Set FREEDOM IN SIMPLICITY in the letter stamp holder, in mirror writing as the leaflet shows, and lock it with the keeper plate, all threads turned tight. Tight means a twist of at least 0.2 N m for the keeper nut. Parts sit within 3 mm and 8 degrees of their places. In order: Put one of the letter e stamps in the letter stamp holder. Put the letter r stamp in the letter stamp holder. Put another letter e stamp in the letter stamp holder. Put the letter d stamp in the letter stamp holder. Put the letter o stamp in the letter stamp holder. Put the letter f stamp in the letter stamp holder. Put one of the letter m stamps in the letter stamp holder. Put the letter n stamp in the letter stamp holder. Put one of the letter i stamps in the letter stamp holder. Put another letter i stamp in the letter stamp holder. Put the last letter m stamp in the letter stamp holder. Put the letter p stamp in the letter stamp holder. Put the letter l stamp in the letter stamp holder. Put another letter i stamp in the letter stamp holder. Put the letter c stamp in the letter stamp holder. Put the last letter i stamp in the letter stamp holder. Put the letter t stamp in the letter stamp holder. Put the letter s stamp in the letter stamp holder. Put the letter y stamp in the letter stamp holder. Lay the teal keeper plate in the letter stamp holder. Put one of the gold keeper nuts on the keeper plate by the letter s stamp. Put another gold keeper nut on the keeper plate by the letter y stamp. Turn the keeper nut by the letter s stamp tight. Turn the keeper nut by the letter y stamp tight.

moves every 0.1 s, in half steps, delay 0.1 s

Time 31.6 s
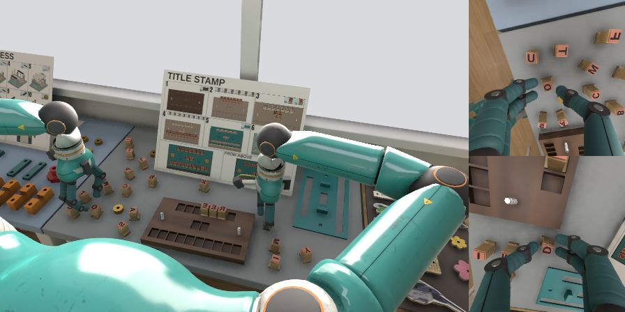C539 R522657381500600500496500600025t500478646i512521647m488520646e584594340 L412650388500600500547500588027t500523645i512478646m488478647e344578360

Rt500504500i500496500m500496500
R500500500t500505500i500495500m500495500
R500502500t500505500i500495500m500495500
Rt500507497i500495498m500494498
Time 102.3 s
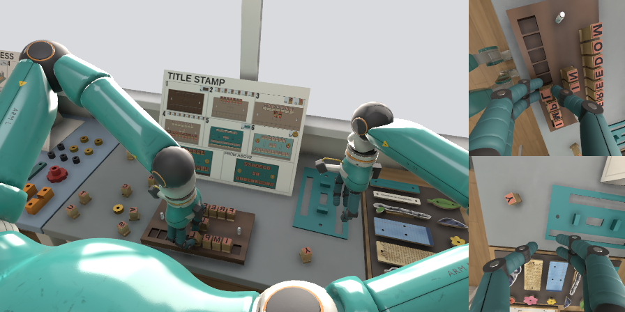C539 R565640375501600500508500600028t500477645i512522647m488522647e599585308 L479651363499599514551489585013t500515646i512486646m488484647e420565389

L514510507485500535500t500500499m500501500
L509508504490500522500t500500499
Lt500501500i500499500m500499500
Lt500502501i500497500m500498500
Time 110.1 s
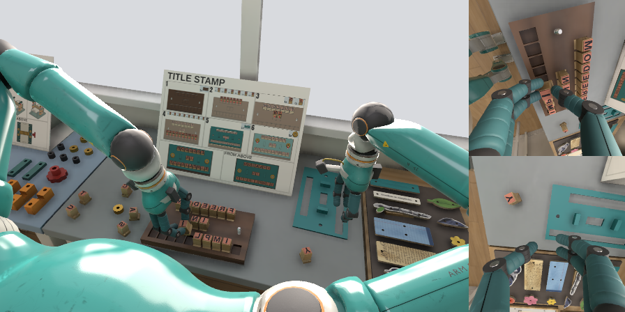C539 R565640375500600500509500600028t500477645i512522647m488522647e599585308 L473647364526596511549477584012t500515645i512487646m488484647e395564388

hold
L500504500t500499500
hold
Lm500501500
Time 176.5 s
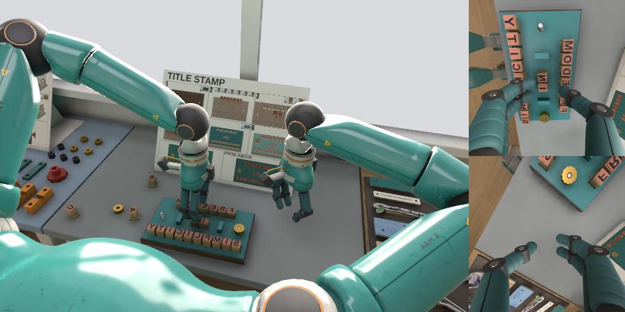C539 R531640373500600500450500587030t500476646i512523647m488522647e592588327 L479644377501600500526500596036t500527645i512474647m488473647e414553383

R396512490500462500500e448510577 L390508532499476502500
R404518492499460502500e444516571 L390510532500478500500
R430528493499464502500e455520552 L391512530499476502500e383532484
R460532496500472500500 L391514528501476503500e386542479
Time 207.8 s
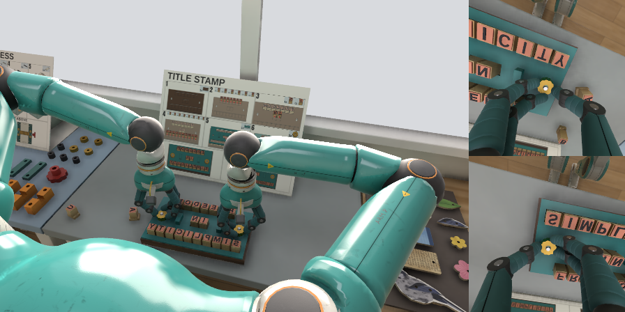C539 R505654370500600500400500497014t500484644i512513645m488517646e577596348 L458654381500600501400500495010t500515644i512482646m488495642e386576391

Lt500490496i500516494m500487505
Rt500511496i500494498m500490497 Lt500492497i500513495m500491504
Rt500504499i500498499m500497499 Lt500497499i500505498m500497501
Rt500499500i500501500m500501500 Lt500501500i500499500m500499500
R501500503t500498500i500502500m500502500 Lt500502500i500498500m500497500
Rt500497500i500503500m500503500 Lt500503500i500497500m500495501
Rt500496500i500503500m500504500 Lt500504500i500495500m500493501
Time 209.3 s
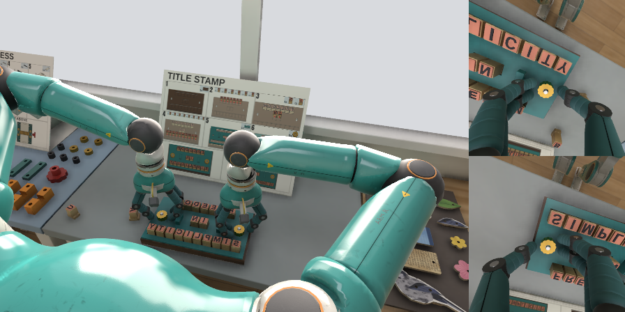C539 R505654370500600500402500479032t500475646i512524647m488525647e577596348 L458654379500600500402500479033t500525646i512476646m488472647e386576391

L502500501500482500500i500495501m500503500
Li500495501
hold
R502500501500500500500t500504500i500496500m500496500 L502500501499498502500t500496500i500501501m500504500
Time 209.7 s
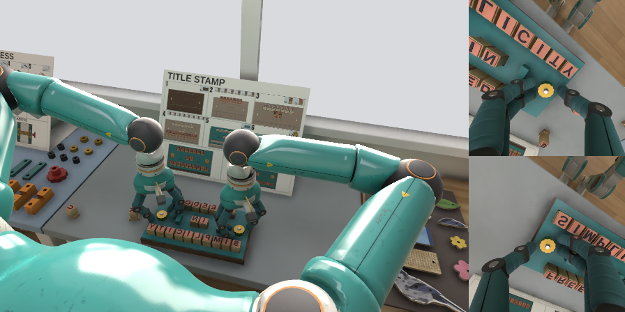C539 R505654371500600500406500466032t500475646i512524647m488524647e577597348 L458654379500600500406500465032t500525646i512475646m488476647e386576391

R502502501500494500500t500508498i500495499m500495499 L503502499500492500500i500504501
R503504504500488500500t500503500i500497500m500497500 L503504499500488500500t500495500i500505500m500505500e504496500
R501504503t500505499i500497499m500496499 L501506498t500499500i500501500m500501500
R502506501t500511497i500491498m500491498 L500506500t500493498i500505498m500506498
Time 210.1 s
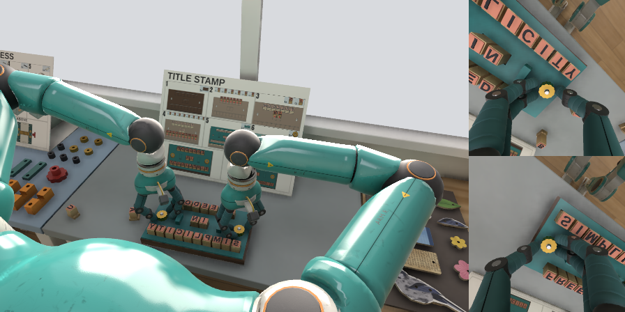C539 R506654371500600500408500461023t500480645i512520646m488520646e577597348 L458654379500600500408500460024t500521646i512479647m488480647e387576391

R500504500t500504500i500496500m500496500 Lt500483493i500513495m500514495
Rt500500501i500502501m500502501 L500506500t500473487i500521492m500521491
Rt500508497i500494498m500494498 Lt500473486i500519492m500522491
Rt500520490i500486494m500485494 Lt500473486i500515494
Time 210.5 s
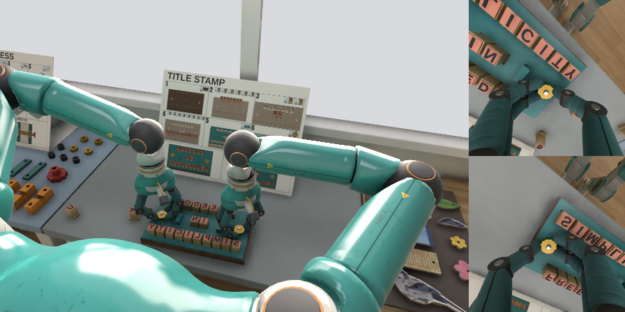C539 R506654371500600500408500461018t500483645i512518646m488518646e577597348 L458654379500600500408500460014t500517644i512487644m488484645e387576391

Rt500527485i500479491m500478491
L502504501500502500500
R500500500500510500500t500526486i500480492m500479491 L502504501500510500500
R500500500500522500500 L502504501500522500500
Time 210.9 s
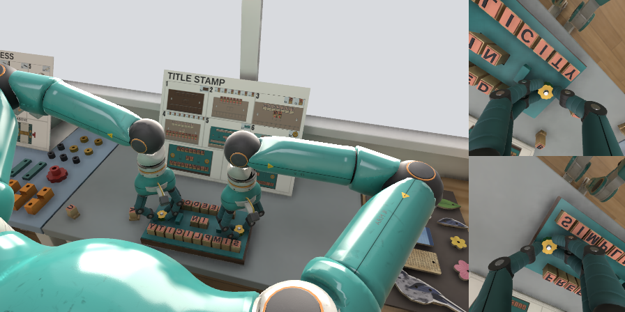C539 R506655371500600500407500464013t500485644i512515645m488516645e577597348 L458654379500600500407500462014t500516644i512487644m488484645e387576391

R502500501500532500500 L501504503500532500500
R502500501500538500500 L501504503500538500500
R502500501500538500500 L500504504500540500500e500500500
R501500503500534500500 L502504505500536500500i500509496m500522491
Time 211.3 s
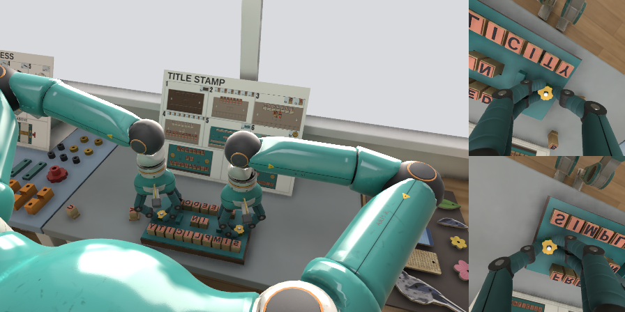C539 R506655371500600500401500488013t500485644i512515645m488516646e578597348 L458654379500600500401500487011t500516644i512491643m488484645e387576391

R501500503501522498500 L502504505500522500500
hold
hold
R501500503500502500500t500520490i500486494m500483493 Lt500480491i500506498m500517494
Rt500507497i500495498m500494498 Lt500493497i500502499m500506498
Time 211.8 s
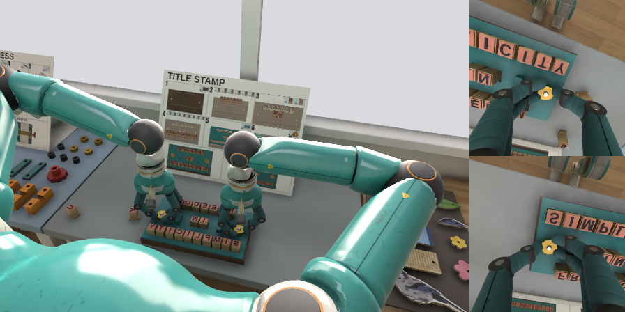C539 R506655371500600500400500497014t500485644i512516645m488517646e577597348 L458654379500600500400500495012t500516644i512491643m488484645e387576391

Rt500499500i500501500m500501500 Lt500501500i500499500m500499500
Rt500498500i500502500m500502500 Lt500502500i500498500m500498500
Rt500497500i500503500m500503500 Lt500503500i500497500m500497500
Rt500496500i500504500m500503500 Lt500503500i500496500m500496500
R501502503t500494500i500505500m500505500 Li500496500
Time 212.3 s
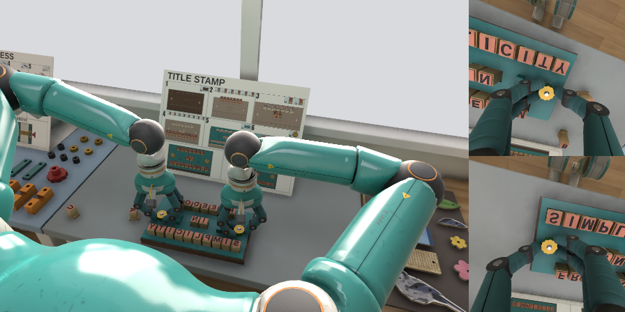C539 R506654371500600500400500497021t500481644i512520646m488520646e577597348 L458655379500600500400500496018t500520644i512488643m488481645e387577391

Rt500494501i500505501 Lt500502500i500497500m500496500
Ri500505501m500505501 Li500498500m500496501
Rm500504501 Lt500502500
R500502500500494500500i500505501 L499502502500496500500
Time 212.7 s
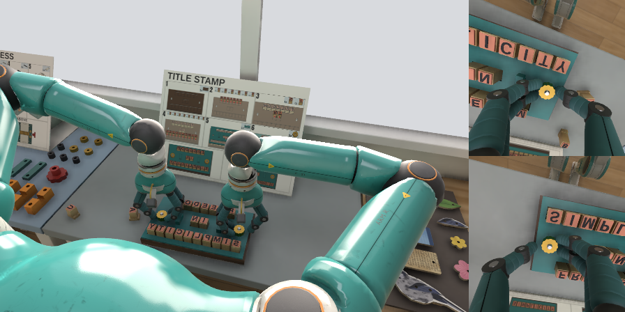C539 R506654371500600500400500498030t500476645i512523646m488524646e577597348 L458655379500600500400500496022t500521644i512485643m488479645e387577391

R498498499500464500500m500503501e500494500 L499500502500466500500t500501501i500501500
R499494497498438499500t500503501i500498501m500498501 L499496502500438500500t500500502i500495503m500499502
R498496499498448499500t500503500i500496500m500496500 L499498502500446500500t500498500i500498502m500501500
R499502502500472500500t500504500i500495500m500495500 L501500498500472500500t500487496i500506499m500511497
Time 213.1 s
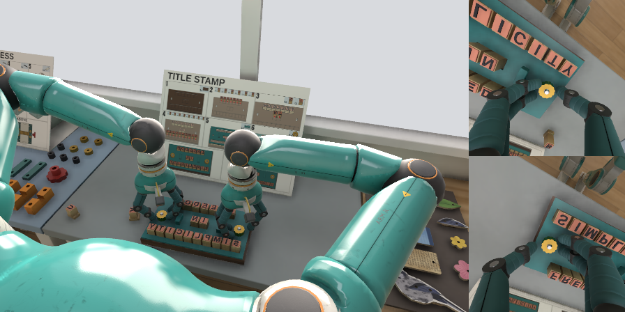C539 R506654371500600500406500466029t500478646i512524647m488524647e577596348 L458654380500600500407500464025t500522645i512482645m488478646e387576391

R499506502500488500500t500501500i500499500m500499500 L501504498500490500500t500478491i500516495m500518494
Rt500507498i500495498m500495498 L500506500t500478490i500517494m500518494
R500504500t500503500i500496500m500496500 Lt500477488i500516493m500518493
Rt500504500i500494500m500494500 L502504501500500500500i500515494
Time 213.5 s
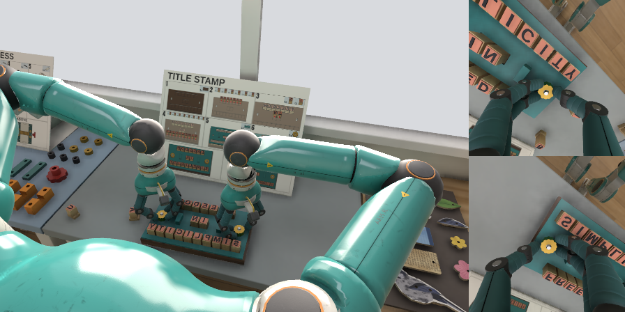C539 R506654371500600500408500461020t500482645i512519646m488519646e577597348 L458654379500600500409500460014t500517643i512488644m488484644e387576391

Rt500498501i500497501m500502501 Lt500476488i500517493m500519493
R502502501i500496500
Rt500502500i500498500m500499500
Rt500514495i500490497m500489497
Rt500525488i500482492m500480492
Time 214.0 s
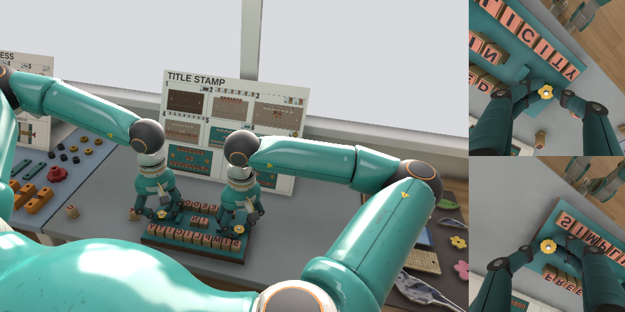C539 R505654371500600500408500461019t500482645i512517647m488519646e577597348 L458655379500600500409500459013t500516643i512488644m488484644e387576391

R502502501500502500500t500529484i500477489m500477490 L502504501500504500500
R502502501500510500500t500527485 L502504501500512500500
R502502501500522500500t500527485i500477490m500478491 L502504501500522500500
R502500501500532500500 L502504501500532500500e500498500
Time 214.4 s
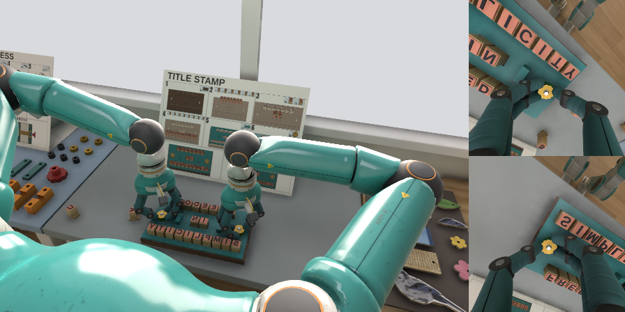C539 R506655371500600500405500468013t500485644i512515646m488516645e577597348 L458655379500600500406500466013t500517643i512488644m488484645e387577391

R502500501500536500500i500478490 L501504503500540500500
R502500501501536498500 L500504504500540500500
R501502503501534498500 L499504506500534500500t500476488i500511495m500520492
R500502504500522500500 L501504507500522500500
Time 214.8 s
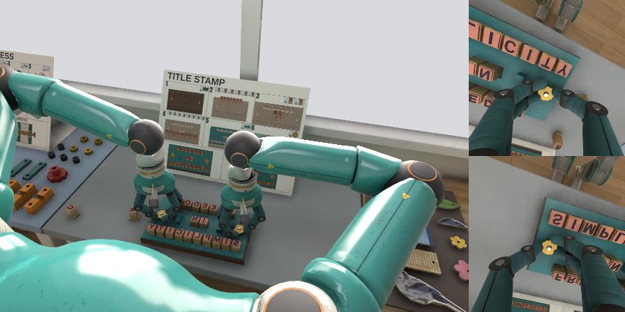C539 R506654370500600500400500494013t500485644i512513645m488517646e577597348 L458655379500600500400500492010t500516643i512493643m488484645e387577391

hold
Ri500481491m500476490 Li500509496m500521491
hold
Rt500520490i500485494m500482493
Rt500507497i500495498m500493498
Rt500499500i500501500m500501500
Rt500498500i500502500m500502500
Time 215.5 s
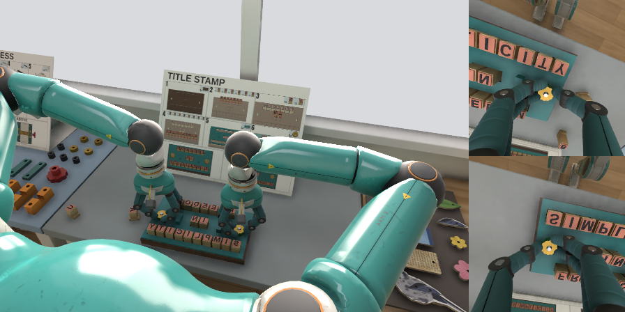C539 R506654370500600500400500497015t500484644i512514646m488518646e578597348 L458655379500600500400500495010t500516643i512493643m488483645e386577391

Rt500497500i500503500m500503500
Rt500497500i500504500m500504500 Li500508497
Rt500493500i500508500m500507500
Rt500494501i500509501m500508501
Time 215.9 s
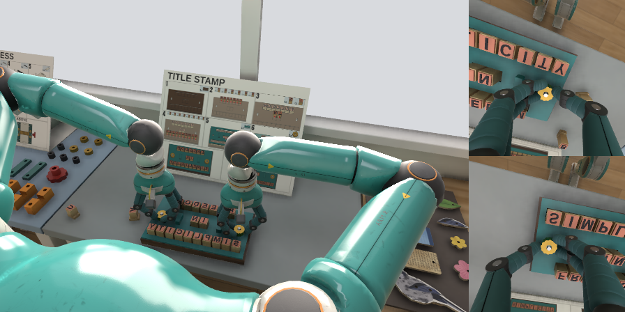C539 R506654370500600500400500498021t500481645i512518646m488521646e577597348 L458655379500600500400500495010t500516643i512493643m488483645e386577391

Rt500495501i500509501m500508501
Ri500508500m500506501
R500502500i500506500m500505501
Ri500504501
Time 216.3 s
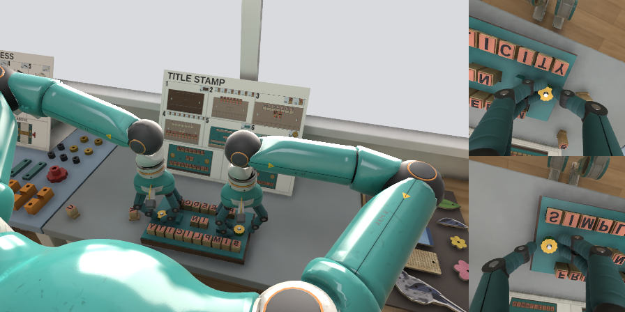C539 R506654371500600500400500498034t500475645i512526646m488527646e577597348 L458655379500600500400500495010t500516643i512493643m488483645e386577391

Ri500499501m500503501
Ri500497500
Ri500496500m500502501
Ri500496500m500501501 Lt500482492i500506498m500517493
Lt500494498i500502499m500506498
Ri500499500m500500501 Lt500501500i500499500m500499500
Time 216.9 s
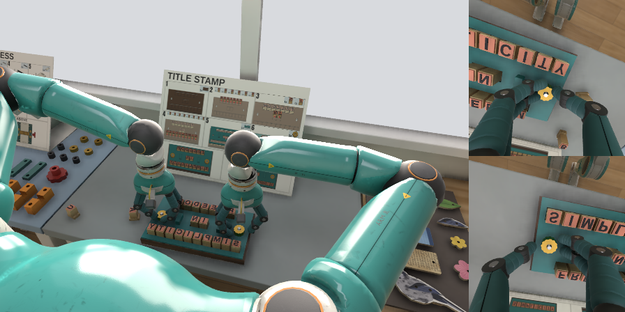C539 R506654371500600500400500498034t500475646i512524647m488528647e578597348 L458655379500600500400500495011t500516643i512493643m488483645e386577391

Lt500502500i500498500m500498500
L501504507t500502499i500497500m500497500
Lt500503500i500496501m500496501
Rm500499500 Li500496500m500495501
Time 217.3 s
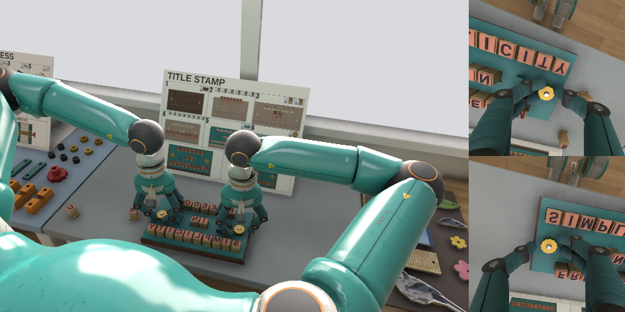C539 R506654371500600500400500498034t500475646i512524647m488528647e578597348 L458655379500600500400500496016t500519643i512490643m488482644e387577391

Lt500502500i500497500
Li500498500m500495501
Rm500499500 Lm500495501
R502502501 L501502503t500501500m500494501
R502496501m500499500 L501494503
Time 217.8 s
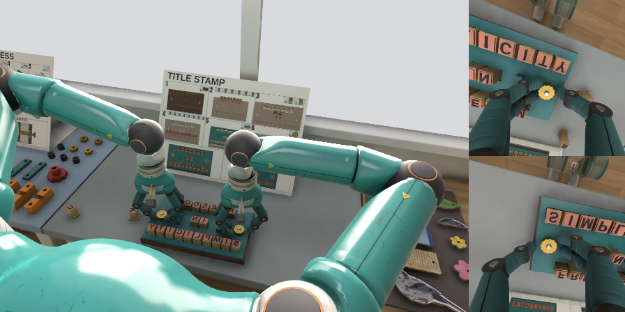C539 R506654371500600500400500498033t500475646i512524647m488527647e578597348 L458655379500600500400500496022t500522643i512486644m488479644e387577391

R502486501t500498500i500502500m500500501 L501486503t500503501i500492501m500492502
R500472500m500499500 L499472502t500503502i500488502m500497502
R500458500501498498500t500495500i500504500m500502500 L498458499500500500500t500506502i500485502m500496501
R504434497500488500500t500488500i500512500m500510499e499458493 L495432497500488500500t500514501i500482501m500490500e489462481
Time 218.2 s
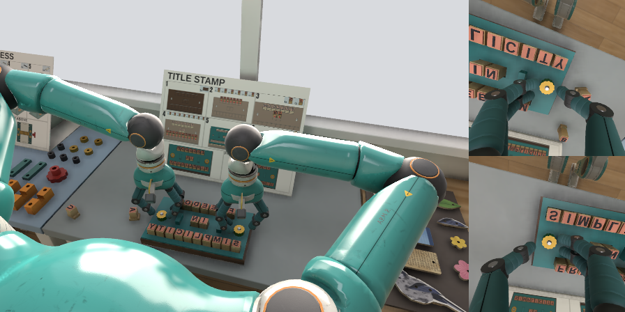C539 R506648371500600500400500497036t500473646i512526647m488527647e577594347 L458649380500600500400500496034t500525645i512476646m488473647e385575390

R511410492500474500500t500483500i500517500m500516500 L488410497500474500500t500519501i500482501m500485500e480450473
R528404478500454500500 L465404494500456500500e456452461
R546412464500440500500m500509500 L443410490498440499500i500492500e432462452
R556432456498432499500 L428430488498432499500m500496500e425478449
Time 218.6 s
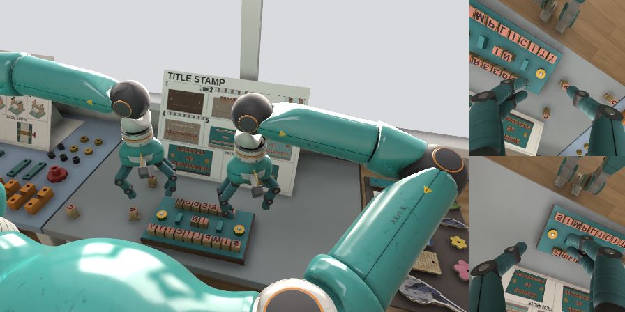C539 R512629366500600501406500466067t500457646i512542647m488541647e582584340 L451629378501600500407501465067t500543646i512459647m488459647e376564382

R560454453498430499500 L424454488499430502500i500498500e427490449
R554482461498430499500 L434482490499432502500e438500457
R541500471498436499500 L451500492499436502500
R523506484498460499500 L473506496499460502500
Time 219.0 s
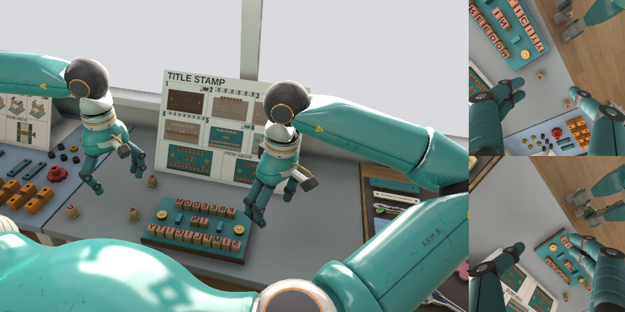C539 R522623359500600501431501428070t500456646i512543647m488543647e589583330 L438623376500600500432501427069t500544646i512457646m488457647e364564374

hold
hold
R500500500
L500500500
